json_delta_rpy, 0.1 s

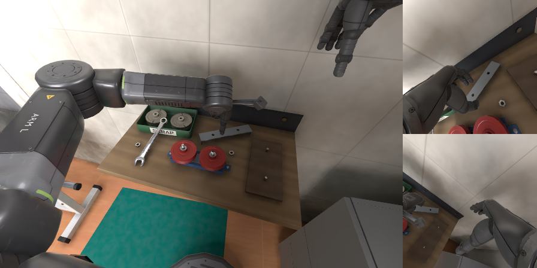R 473 -160 1263, 0 0 -100, 100 0 0, 96, tips 15 -12 123, 21 106 124, 4 106 125, -13 107 122, -28 104 102. L 527 38 982, 0 0 -100, -100 -5 0, 48, tips 15 -16 124, 24 -78 126, 6 -78 126, -9 -40 66, -21 -39 60. Base. Head 14 46. Camera 82 -3 1412, 66 18 -73, 24 -97 -2

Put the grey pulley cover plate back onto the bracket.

{"left": {"position": {"x": 10.6, "y": -1.5, "z": -5.1}, "rotation": {"roll": 0.0, "pitch": -0.1, "yaw": 6.1}}}
